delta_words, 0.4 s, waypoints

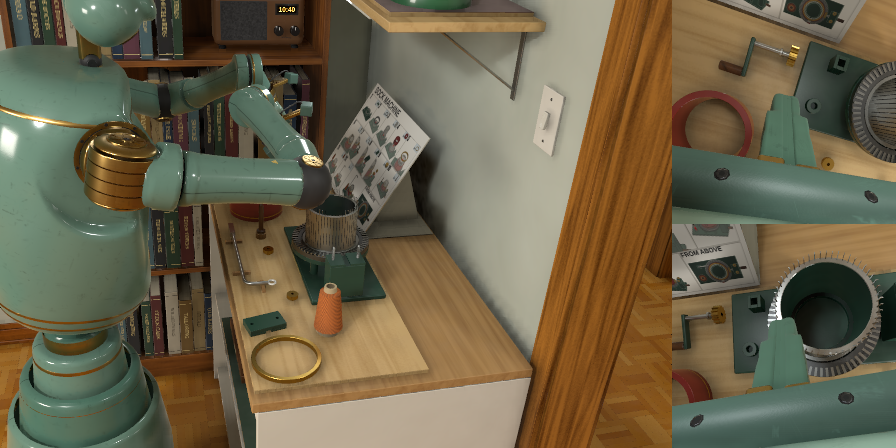R -18 652 1437, 60 77 22, 34 1 -94, 0. L -73 654 1594, 47 87 18, 33 1 -94, 0. Base. Camera 882, 3 48 88, 100 -6 0

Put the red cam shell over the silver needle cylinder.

R right 0 tipaway 0 L right 0 B507504583
